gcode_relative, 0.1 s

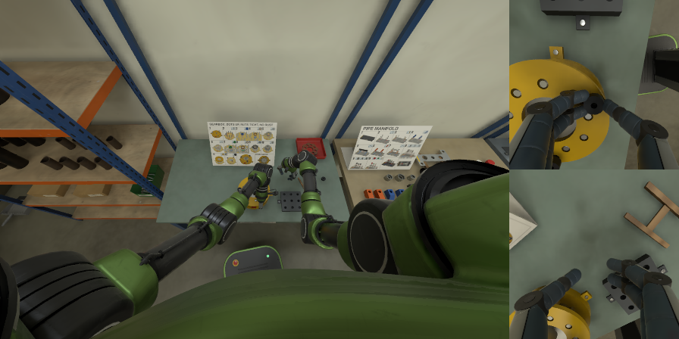R 536 -289 918, 0 0 -100, -66 -75 0, 34, tips 0 -26 145, 12 25 146, -12 25 147. L 410 -109 903, 1 -1 -100, -97 26 -1, 16, tips 0 19 144, 12 -15 146, -12 -14 145. Base. Head -11 60. Camera 98 -14 1828, 49 -9 -87, -19 -98 0

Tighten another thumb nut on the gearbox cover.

T1 G91 G1 X0.0 Y0.0 Z0.0 A0.0 B0.0 C0.0 S34.1
T2 G91 G1 X0.0 Y0.0 Z0.0 A-0.1 B0.2 C-12.8 S1.6
